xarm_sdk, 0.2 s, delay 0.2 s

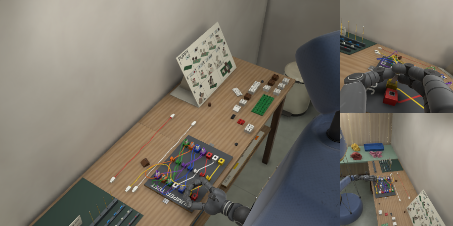R 537 -108 63, 99 10 -13, 14 -94 31, 0, tips 0 -14 160, 15 -1 154, -15 14 163. Base. Camera -81 654 1445, 49 -52 -69, -73 -68 -1
arm.set_servo_cartesian([536.7, -108.3, 62.7, 113.4, -70.5, 73.5])
arm.set_gripper_position(0)
arm.move_thumb(0.0, -14.0, 159.6)
arm.move_index(15.2, -1.0, 154.4)
arm.move_middle(-15.2, 14.0, 163.4)
base.move(0.0, 0.0, 0.0)

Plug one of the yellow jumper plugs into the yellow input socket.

arm.set_servo_cartesian([537.7, -108.1, 59.3, 113.9, -70.4, 73.2])
arm.move_thumb(0.0, 5.6, 145.3)
arm.move_index(15.2, -4.6, 151.5)
arm.move_middle(-15.2, -9.9, 149.3)
